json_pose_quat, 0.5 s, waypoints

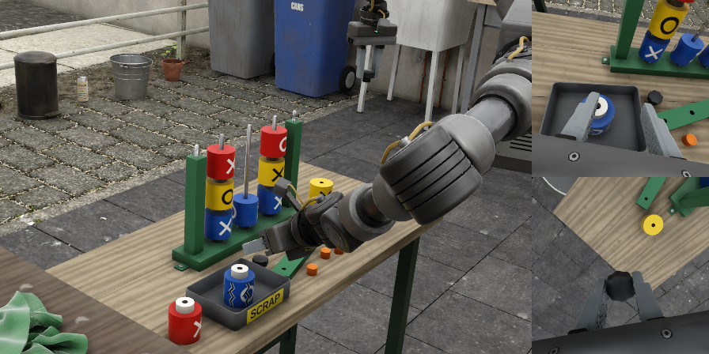R 445 -232 328, 0 0 -100, 75 66 0, 29. L 476 359 128, 73 -38 -57, -46 -89 0, 52. Base. Camera 56 1536 783, 31 -87 -38, -93 -36 6
{"right": {"position": [0.445, -0.232, 0.328], "rotation": [0.000, 0.410, 0.912, 0.000], "gripper": 0.029}, "left": {"position": [0.476, 0.359, 0.128], "rotation": [0.108, 0.861, -0.212, 0.450], "gripper": 0.052}, "base": [0.000, 0.000, 0.000]}

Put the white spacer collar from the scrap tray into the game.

{"right": {"gripper": 0.018}, "left": {"position": [0.469, 0.397, 0.128], "rotation": [0.111, 0.860, -0.217, 0.449]}}
